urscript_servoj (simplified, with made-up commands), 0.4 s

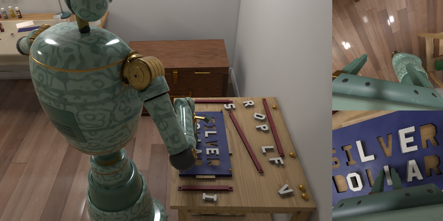R joints -18 37 -16 126 48 -112 -52, 256 -325 32, 13 -22 -97, -86 -50 -1, 20. L joints 23 67 -46 108 87 -89 61, 349 383 73, 0 0 -100, 0 -100 0, 110. Torso joints 419. Base. Camera -609 -770 1055, 62 43 -65, 54 -84 -5
right: servoj([-0.3080, 0.6378, -0.2757, 2.1971, 0.8312, -1.9557, -0.9145])
right: rq_move(209)
left: servoj([0.3985, 1.1629, -0.8007, 1.8842, 1.5116, -1.5582, 1.0704])
left: rq_move(0)
set_torso([0.419])
set_base([0.000, 0.000, 0.0000])

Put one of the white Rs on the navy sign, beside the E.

right: servoj([-0.2722, 0.5934, -0.2368, 2.2609, 0.9401, -2.1387, -0.8129])
right: rq_move(117)
left: servoj([0.3988, 1.1624, -0.8006, 1.8828, 1.5119, -1.5581, 1.0692])
set_base([0.000, 0.000, 0.0002])
